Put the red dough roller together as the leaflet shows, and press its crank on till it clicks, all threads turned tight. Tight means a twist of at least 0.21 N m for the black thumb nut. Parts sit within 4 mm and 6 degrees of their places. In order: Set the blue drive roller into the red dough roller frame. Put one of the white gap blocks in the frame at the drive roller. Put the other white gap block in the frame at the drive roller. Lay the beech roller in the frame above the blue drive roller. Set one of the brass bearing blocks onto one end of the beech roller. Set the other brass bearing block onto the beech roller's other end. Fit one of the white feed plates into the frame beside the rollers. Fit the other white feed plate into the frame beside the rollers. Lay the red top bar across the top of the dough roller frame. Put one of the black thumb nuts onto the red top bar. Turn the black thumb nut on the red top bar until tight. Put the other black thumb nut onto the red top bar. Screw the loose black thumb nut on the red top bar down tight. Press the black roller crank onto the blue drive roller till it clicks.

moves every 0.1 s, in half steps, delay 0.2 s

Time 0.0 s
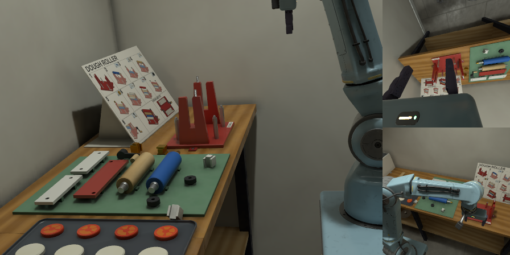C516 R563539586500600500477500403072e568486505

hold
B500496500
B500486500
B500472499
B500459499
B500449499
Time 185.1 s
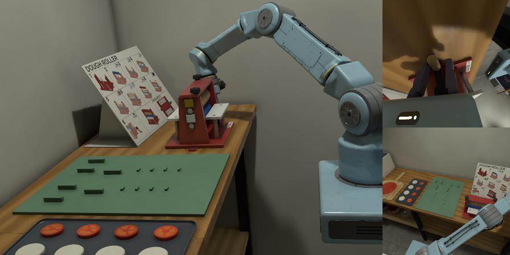C516 R509607654514596476596481478033e558533613

R536418508507500503500
R550414505509500504500
R555412503508500506500
R555414503508500506517
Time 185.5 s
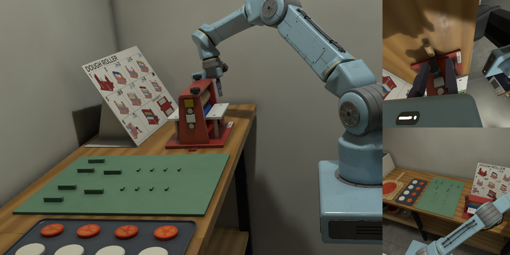C516 R515592656513597480596483478033e562526609

R552420504508500506500
R546430504507500505500
R533448503504500502500
R522464500502500501500
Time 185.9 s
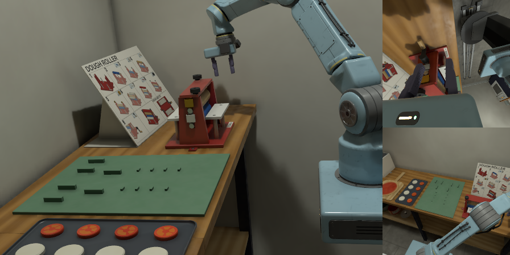C516 R526574656508599487597489477050e572512602

R510484502
hold
hold
hold
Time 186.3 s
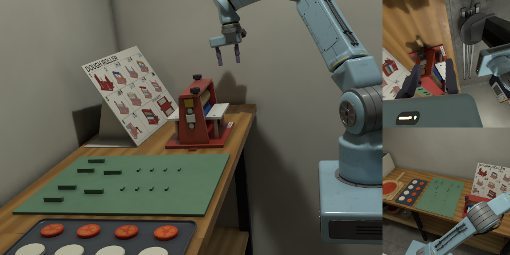C516 R531567656507599488597490476050e576508599

hold
hold
hold
hold
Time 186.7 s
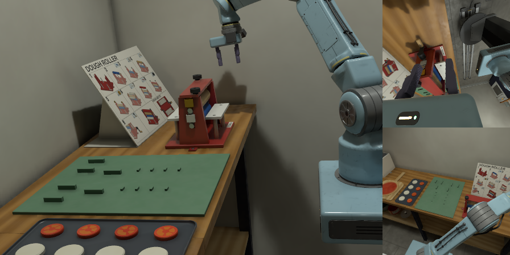C516 R531567656507599488597490476050e576508599

hold
hold
hold
hold
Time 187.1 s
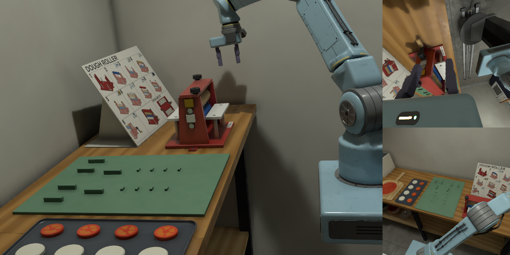C516 R531567656507599488597490476050e576508599

done
